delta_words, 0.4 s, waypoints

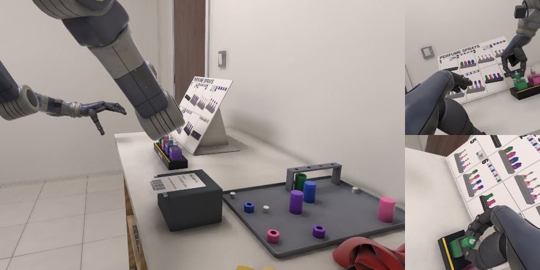R -145 230 1007, -1 100 0, 48 0 88, 13, tips 14 33 124, 24 61 125, 6 61 125, -10 42 56, -22 42 51. L -364 221 1110, 73 66 -15, -67 66 -33, 96, tips 15 12 123, 21 -106 124, 4 -106 125, -13 -107 122, -28 -104 102. Base. Camera 1149, 0 24 97, 100 -1 0

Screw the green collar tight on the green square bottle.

R down 1 away 2 cw 49 tipright 1 close 13t503517494i499492497m499490496r500500500l501499501 L right 0 B500500500
